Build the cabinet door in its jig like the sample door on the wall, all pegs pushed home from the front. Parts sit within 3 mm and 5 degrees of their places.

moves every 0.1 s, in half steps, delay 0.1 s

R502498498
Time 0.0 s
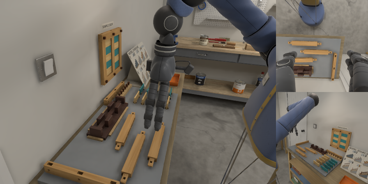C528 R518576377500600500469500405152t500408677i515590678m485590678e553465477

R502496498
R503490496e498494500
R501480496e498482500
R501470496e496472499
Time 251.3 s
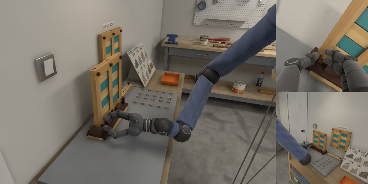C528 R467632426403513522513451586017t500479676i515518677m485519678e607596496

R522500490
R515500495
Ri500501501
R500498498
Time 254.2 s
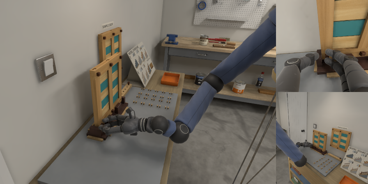C528 R464632422408526528532513594017t500479676i515519678m485519678e610603485

hold
hold
R500498498
hold
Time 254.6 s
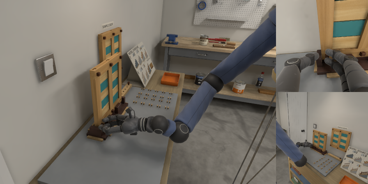C528 R464632423408526528532513594017t500479676i515519678m485519678e610603485

R500498498
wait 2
R509498496
R524494493
R546484487
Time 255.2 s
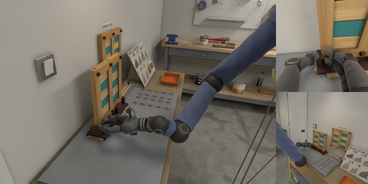C528 R464632422408526528532513594017t500479676i515519678m485519678e610603485

R562474486500496498500t500499500i500501500m500501500e527502520
R562470505504488493500e533478566
R551468529507478487500e541454609
R535478546508470483500m500501500e562444625
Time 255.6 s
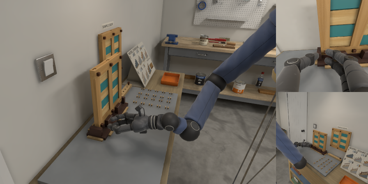C528 R475628421407528524528511595018t500479676i515520678m485520678e616603492

R523488554508468481500e567434630
R518490559508466481500
R516490562510464482500
R517494565510464480500
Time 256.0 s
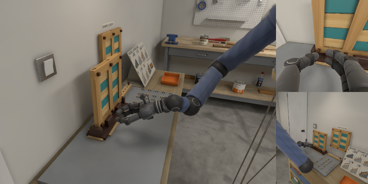C528 R481625432408539506508503600019t500478676i515520678m485520678e628589517

R518492571512462480500e531380617
R521492584514458481500e528370612
R522492599518456481500e526366601
R524494611523454480500e525368587
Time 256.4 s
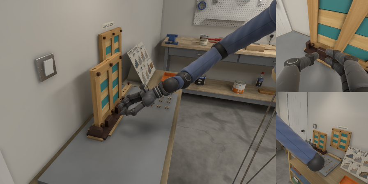C528 R485624444414549490485495599020t500478676i515520678m485521678e635566541

R522494619524452481500e522378570
R521494623526452483500e517394555
R519494623528454485500e511410543
R517494622530456486500e504424531
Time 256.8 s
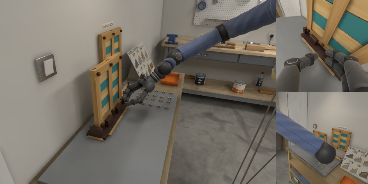C528 R490624468427562473453482586020t500478676i515520678m485521678e640541556

R513494623530458486500e493434523
R512494621531460486500
R510496621533460487500
R508498618534460483500
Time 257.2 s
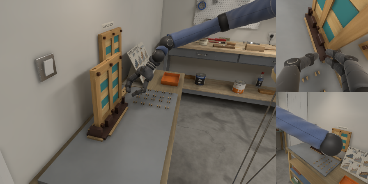C528 R494624497444576467425470559020t500478676i515520678m485521678e640527562

R504498617535462481500
R501496613537464479500e431462496
R502498609540464476500e420464490
R498498606541466472500e404466482
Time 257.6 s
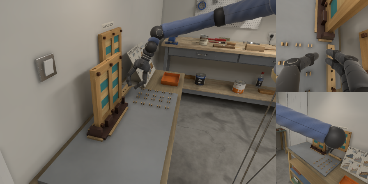C528 R496625523463589474409469527020t500478676i515520678m485521678e631519562

R498500600539468469500
R495498593539470467500
R494500587539472467500
R483504570535476470500e384476451
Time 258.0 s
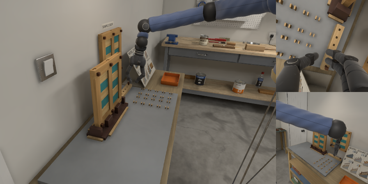C528 R496626545486599494401486497020t500478676i515520678m485521678e612513558

R474510554525484477500e392484449
R470508535517492487500e421494459
R478508518
R489502506
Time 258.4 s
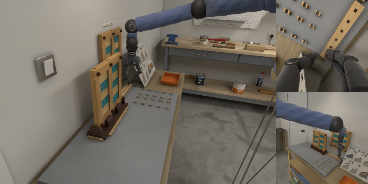C528 R491629558502600510402503483020t500478676i515520678m485521678e593509550

R498498500
hold
hold
hold
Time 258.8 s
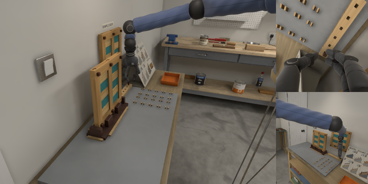C528 R490630559502599511402504483020t500478676i515520678m485521678e591510548

hold
hold
R502494498
hold
hold
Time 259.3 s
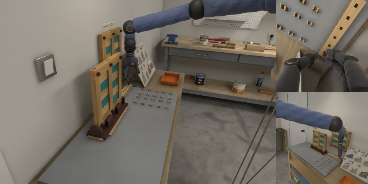C528 R490630559502599512402504483020t500478676i515520678m485521678e591510548

hold
R498502498
R494506499
R489512502
R487516501
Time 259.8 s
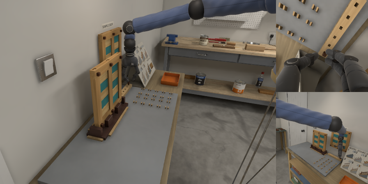C528 R489631559502599511402504483020t500478676i515520678m485521678e590510548

R492522500
R496526499t500504500i500495500m500496500
R500522500i500494500m500495500
R503514496t500504500i500494500m500495500
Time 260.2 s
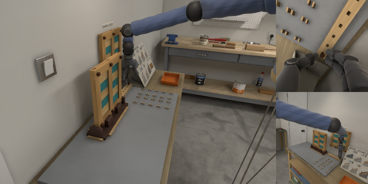C528 R487636560502599511402504483018t500479676i515520678m485520678e587513545

R503504496t500504501m500495500
Rt500503499i500497499m500498499
Rt500502500i500499500m500498500
Rt500502499i500497499m500497499
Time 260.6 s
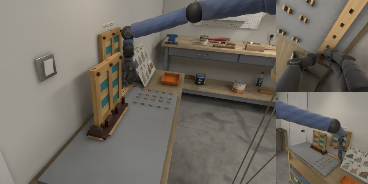C528 R487638560502599511402504483008t500484677i515514678m485515678e587514545

Rt500505498i500496498m500495498
Rt500507498i500494498m500494498
R500494498t500505498i500497499
R500484498i500498499
